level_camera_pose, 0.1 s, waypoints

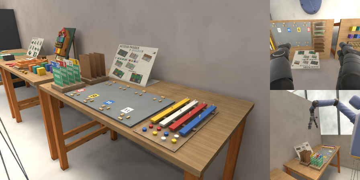R -425 -154 1282, 0 100 0, -67 0 74, 152, tips 0 -92 177, 15 90 178, -15 90 178. Base. Camera 444, 0 35 94, 100 1 0
R394461571500600500433500574152t500500500i500500500m500500500 B500500500

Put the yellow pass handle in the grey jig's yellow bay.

R396463569500600500433500574152t500506500i500494500m500494500
